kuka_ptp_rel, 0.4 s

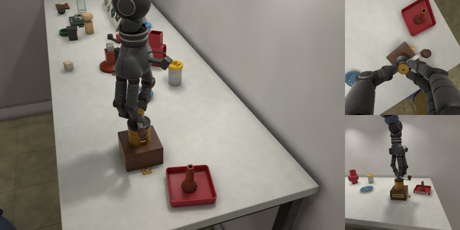R joints -23 140 15 109 -56 36 -77, 682 -481 156, 0 0 -100, -82 -57 0, 19, tips 0 -21 176, 15 20 178, -15 19 177. Torso joints 493. Base. Camera 408 -1071 618, 43 68 -59, 85 -53 2

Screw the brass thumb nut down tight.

PTP_REL {A1 -1.55, A2 -3.08, A3 4.27, A4 -0.60, A5 -5.05, A6 -1.51, A7 41.42}
GRIP(3.9)
SET_index({index_x 0.0, index_y 1.5, index_z 0.9})
